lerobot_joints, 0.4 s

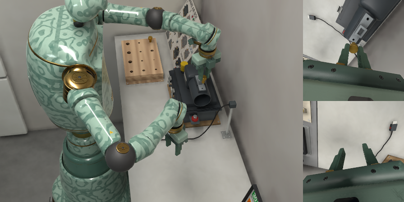R joints 84 69 -91 122 110 -99 51, 387 -309 181, 1 -1 -100, -55 84 -1, 46. L joints 92 -8 -69 51 122 -132 38, 541 -45 307, 0 0 -100, 92 39 0, 22. Torso joints 362. Base. Camera 245 -1229 1397, 5 70 -72, 100 -7 -1
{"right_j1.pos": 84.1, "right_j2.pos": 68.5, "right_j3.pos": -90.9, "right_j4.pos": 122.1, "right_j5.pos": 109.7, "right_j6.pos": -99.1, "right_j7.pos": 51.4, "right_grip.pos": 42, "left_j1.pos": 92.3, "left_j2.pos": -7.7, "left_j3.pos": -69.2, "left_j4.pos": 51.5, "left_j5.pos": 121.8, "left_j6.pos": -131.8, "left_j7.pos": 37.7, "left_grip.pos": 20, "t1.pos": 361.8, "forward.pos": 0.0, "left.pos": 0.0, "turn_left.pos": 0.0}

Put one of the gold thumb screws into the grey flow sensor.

{"right_j1.pos": 84.1, "right_j2.pos": 68.5, "right_j3.pos": -90.9, "right_j4.pos": 122.1, "right_j5.pos": 109.7, "right_j6.pos": -99.1, "right_j7.pos": 51.4, "right_grip.pos": 42, "left_j1.pos": 91.6, "left_j2.pos": -7.4, "left_j3.pos": -69.2, "left_j4.pos": 51.9, "left_j5.pos": 120.9, "left_j6.pos": -131.1, "left_j7.pos": 37.3, "left_grip.pos": 0, "t1.pos": 361.9, "forward.pos": -0.1, "left.pos": 0.0, "turn_left.pos": 0.0}
